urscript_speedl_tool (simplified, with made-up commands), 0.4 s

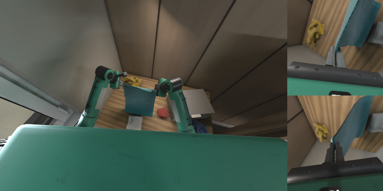R 86 570 400, -33 84 43, -17 39 -90, 4. L -161 568 451, 25 90 36, -4 38 -93, 3. Base. Head 3 58. Camera 1703, 0 85 53, 100 0 0

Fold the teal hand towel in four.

right: speedl(in_tool([0.049, -0.063, 0.109, -0.14, 0.02, 0.07]), a=5)
right: rq_move(242)
left: speedl(in_tool([-0.012, -0.068, 0.119, -0.17, -0.03, -0.02]), a=5)
left: rq_move(251)
set_base([0.000, 0.000, 0.000])
set_head([0.00, 0.00])
